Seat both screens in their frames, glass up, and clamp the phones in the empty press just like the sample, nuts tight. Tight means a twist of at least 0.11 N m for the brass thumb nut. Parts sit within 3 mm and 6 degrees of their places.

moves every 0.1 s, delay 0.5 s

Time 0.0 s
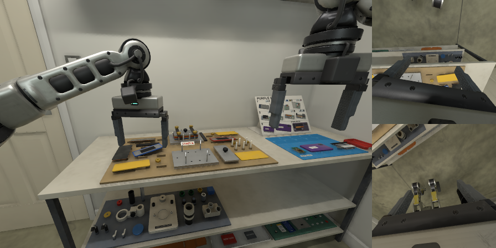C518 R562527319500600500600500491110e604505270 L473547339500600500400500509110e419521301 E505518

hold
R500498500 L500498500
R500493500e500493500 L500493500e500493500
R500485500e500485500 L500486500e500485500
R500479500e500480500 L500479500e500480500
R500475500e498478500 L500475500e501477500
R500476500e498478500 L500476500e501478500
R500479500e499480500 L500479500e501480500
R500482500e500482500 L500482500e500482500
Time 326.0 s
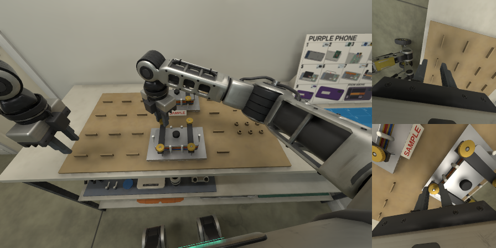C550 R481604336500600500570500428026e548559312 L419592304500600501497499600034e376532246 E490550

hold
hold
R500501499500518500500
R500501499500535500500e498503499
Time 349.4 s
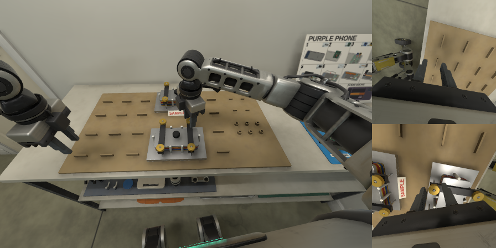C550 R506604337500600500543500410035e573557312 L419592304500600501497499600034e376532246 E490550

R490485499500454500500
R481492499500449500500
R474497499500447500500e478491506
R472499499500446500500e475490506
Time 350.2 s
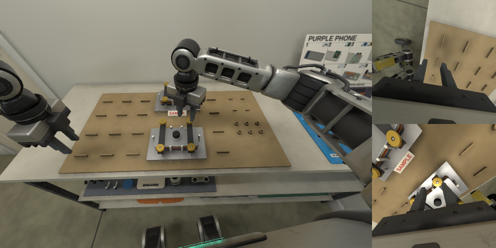C550 R503598337500600500588500452039e569552314 L419592304500600501497499600034e376532246 E490550

R482506500500448500500
R491512500500451500500
R498514500500460501500
R500511500500473501500
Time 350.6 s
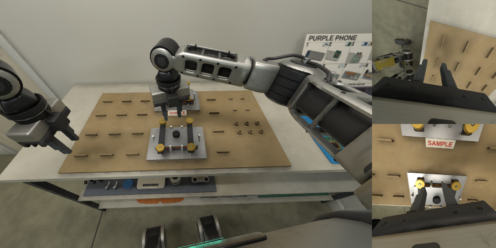C550 R489597336500600500591500542039e557548316 L419592304499600501497499600034e376532246 E490550

R500507500500485500500e501499500
R500504500500494500500
R500500500500499500479
R501500500500500500500
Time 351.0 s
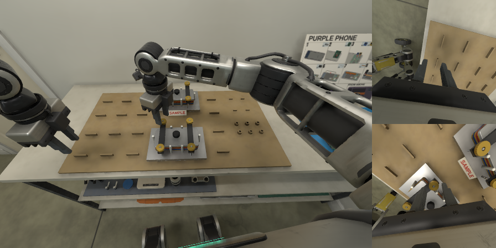C550 R481599336501600500543500590039e550547316 L419592304500600501497499600034e376532246 E490550

hold
hold
hold
hold
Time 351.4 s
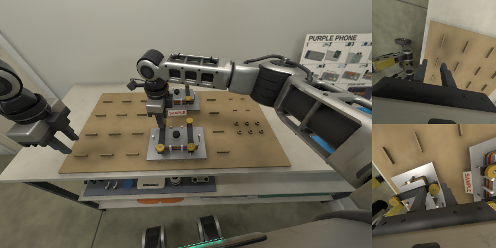C550 R481604336500600500508500600039e550548316 L419592304500600501497499600034e376532246 E490550

R500500500500521500490
R500500500500542500500
R500500500500549500500
R500500500500549500500
R500500500500550500490e500503499
R500500500500547500490
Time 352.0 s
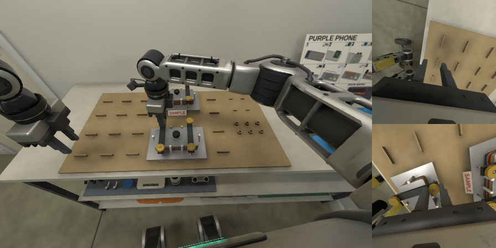C550 R481604336500600500508500600025e550548316 L419592304500600501497499600034e376532246 E490550

R500500500500530500490
R500500500500510500490
R500500500500502500500
hold
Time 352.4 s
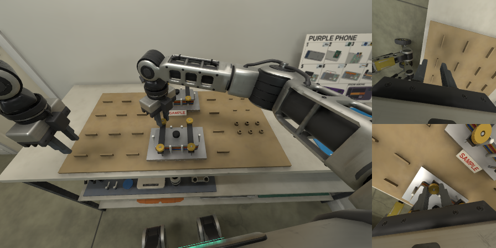C550 R481604336500600500569500572026e550551315 L419592304500600501497499600034e376532246 E490550

hold
hold
hold
R500500501500520500500
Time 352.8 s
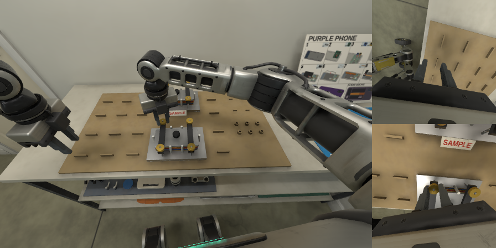C550 R481604336500600500594500535024e550552315 L419592304500600501497499600034e376532246 E490550

R500500501500536500500
R500500500500527500490
R501501500500510500490
R500501500500502500490
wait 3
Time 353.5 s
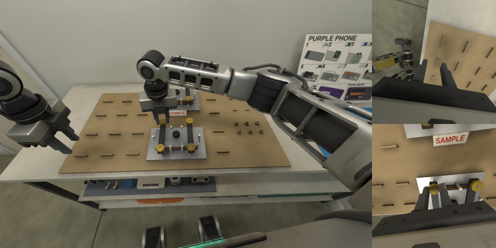C550 R481604336500600500600500510025e550553315 L419592304500600501497499600034e376532246 E490550

hold
R500501500500501500514
R500501500500501500508
R500500500
hold
R500497500500496500506
R500493500500490500500e501492502
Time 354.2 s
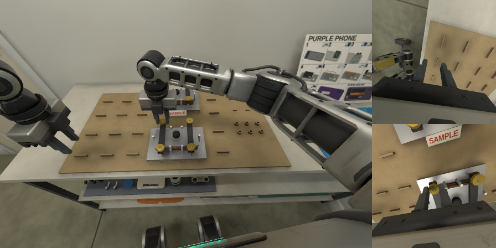C550 R481604336500600500600500501025e550553314 L419592304500600501497499600034e376532246 E490550

R503488497500480500500
R509484491500468500500
R518486481500460500500
R527493472500458500500
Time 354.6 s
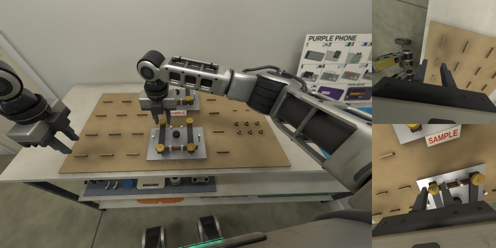C550 R481604336500600500600500501033e550553314 L419592304500600501497499600034e376532246 E490550

R532499467500458499500
R534501465499458499500e536498497
R534501464499458499500
R534501465499457500500
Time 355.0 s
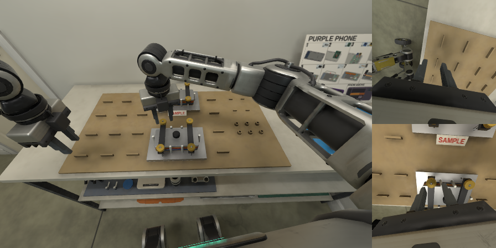C550 R484598333500600500592500538039e552550315 L419593304500600501497499600034e376532246 E490550

R526506472499458500500
R513513485500461499500
R504515495500468499500
R501513499499478500500
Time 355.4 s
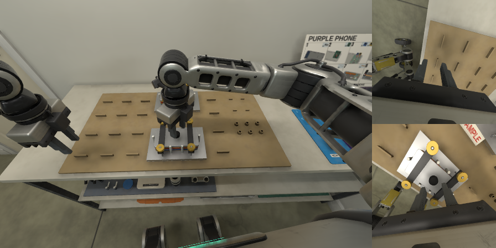C550 R498597319500600500550500586039e567549315 L419593304500600501497499600034e376532246 E490550

R500509500499487500500
hold
R500501500500499500479
hold
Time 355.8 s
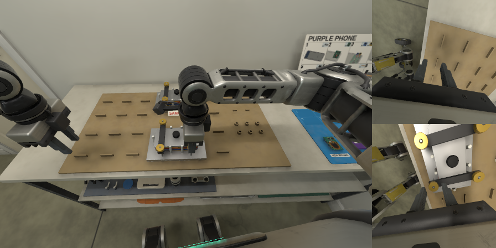C550 R507601309500600501491499600039e578550312 L419592304500600501497499600034e376532246 E490550

hold
hold
hold
hold
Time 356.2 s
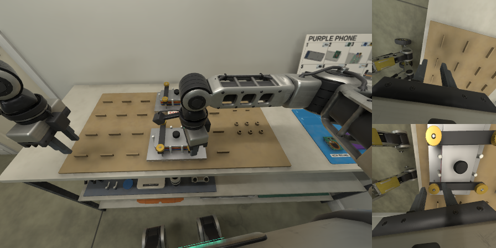C550 R507604309500600500475500597039e579551312 L419592304500600501497499600034e376532246 E490550

R500500500500521500490
R500500500500542500500
R500500500500550500500e500504499
R500500500500550500500
R500500500500550500500
R500500501500547500490
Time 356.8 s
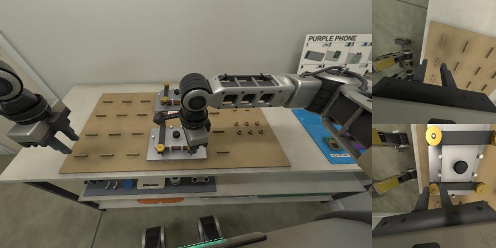C550 R507604309500600500478500598025e579551312 L419592304500600501497499600034e376532246 E490550

R500500501500530500490
R500500501500511500490
hold
hold
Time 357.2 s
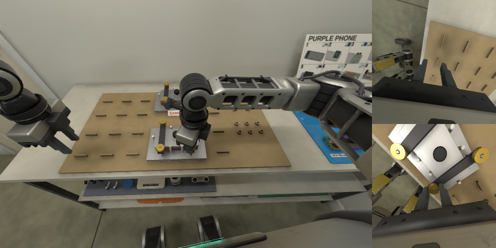C550 R507604309500600500550500587026e579553311 L419592304500600501497499600034e376532246 E490550

hold
hold
R501500500500519500500
R501500500500535500500
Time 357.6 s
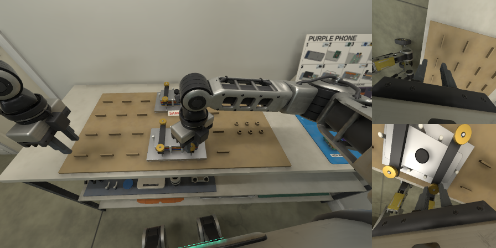C550 R507604309500600500577500564024e579556311 L419592304500600501497499600034e376532246 E490550

R500500501500526500500
R500501501500511500500
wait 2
R501501501500501499514
R501501501500501499508
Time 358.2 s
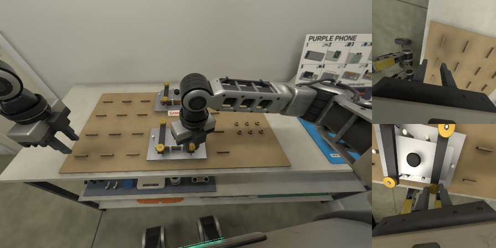C550 R507604309500600500591500542025e579557310 L419592304500600501497499600034e376532246 E490550

hold
hold
hold
hold
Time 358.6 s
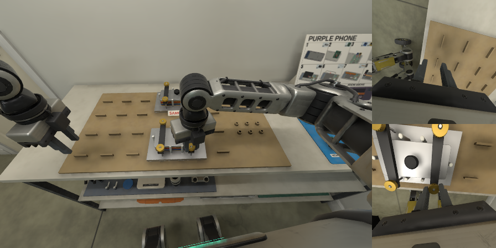C550 R507604309500600500594500534025e579558310 L419592304500600501497499600034e376532246 E490550

R499492500
R501483500500499500500
R510475500500494501500
R523472501500487500500
R541481503500476500500
R555494504500467500500e557486475
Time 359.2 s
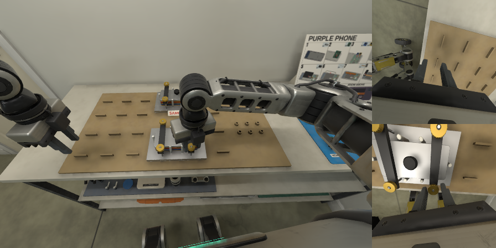C550 R507604309500600500594500533033e578558310 L419592304500600501497499600034e376532246 E490550

R562500504500464500500e561485465
R562501503500464499500e557483459
R562501504500463499500e551484453
R562500504500463500500
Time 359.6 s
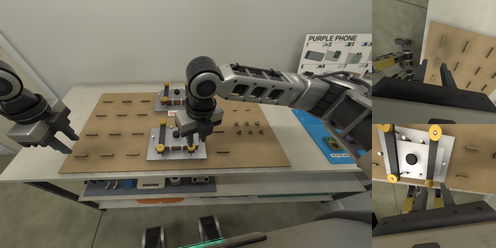C550 R512594309500600500591500542033e583553310 L419592304500600501497499600034e376532246 E490550

R558500503500466500500
R551500503500470499500
R537500503500478499500
R523500502500486499500
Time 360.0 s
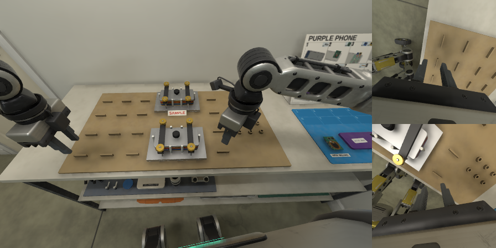C550 R538593311500600500557500582033e608546296 L419592304500600501497499600034e376532246 E490550

R511500501500493499500
hold
hold
hold
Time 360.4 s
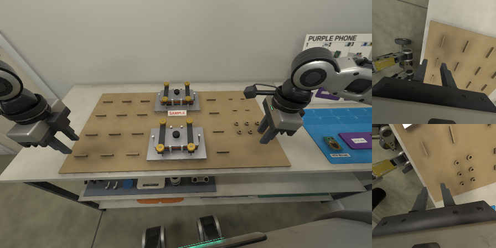C550 R563593312499600500510500600033e624539274 L419592304500600501497499600034e376532246 E490550

hold
hold
hold
hold
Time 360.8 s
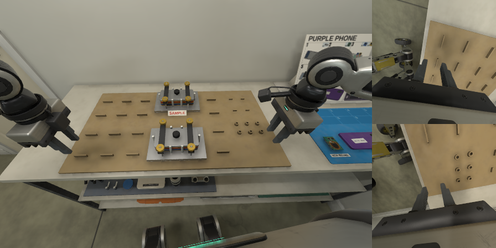C550 R569593313500600500496500600033e627537269 L419592304500600501497499600034e376532246 E490550

hold
hold
hold
hold
